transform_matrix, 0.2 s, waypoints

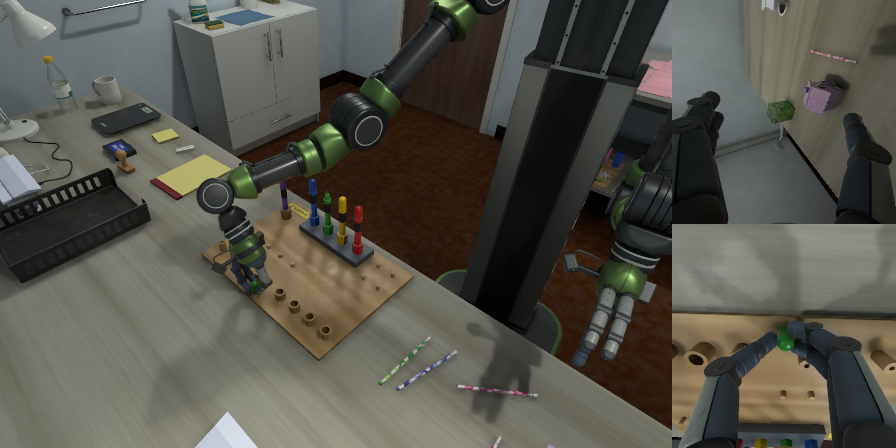R 642 -405 34, -1 0 -100, 0 -100 0, 10, tips 0 -15 146, 12 12 147, -12 13 147. L 546 222 228, 86 0 -51, -51 0 -86, 126, tips 0 75 145, 12 -74 147, -12 -74 147. Base. Camera 1047 142 775, -60 -46 -65, -60 80 -1
right matrix: 1.000 -0.004 -0.006 0.642 -0.004 -1.000 0.003 -0.405 -0.006 -0.003 -1.000 0.034; gripper: 0.010; thumb: 0.000 -0.015 0.146; index: 0.012 0.012 0.147; middle: -0.012 0.013 0.147
left matrix: 0.001 -0.512 0.859 0.546 -1.000 0.000 0.002 0.222 -0.001 -0.859 -0.512 0.228; gripper: 0.126; thumb: 0.000 0.075 0.145; index: 0.012 -0.074 0.147; middle: -0.012 -0.074 0.147
base: 0.000 0.000 0.000

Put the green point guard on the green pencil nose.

right matrix: 1.000 -0.004 -0.006 0.642 -0.004 -1.000 0.003 -0.406 -0.006 -0.003 -1.000 0.034; gripper: 0.000; thumb: 0.000 -0.008 0.143; index: 0.012 0.009 0.145; middle: -0.012 0.008 0.145
left matrix: 0.001 -0.512 0.859 0.546 -1.000 0.000 0.001 0.222 0.000 -0.859 -0.512 0.228
